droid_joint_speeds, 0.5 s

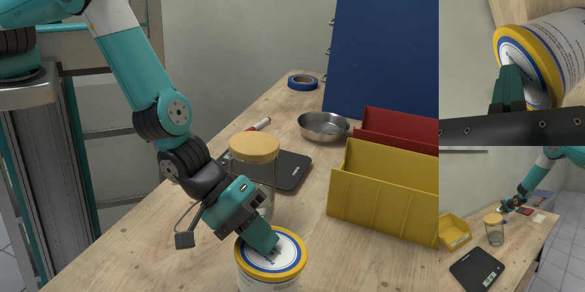R joints -35 63 90 -6 -29 83, 754 299 122, 63 55 -55, -41 -37 -83, 0. Torso joints 856. Camera 1196 86 577, -83 25 -50, 29 96 0

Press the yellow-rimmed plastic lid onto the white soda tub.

[0.01, -0.50, 0.30, 0.00, 0.19, 0.02, 0.57, 0.002]
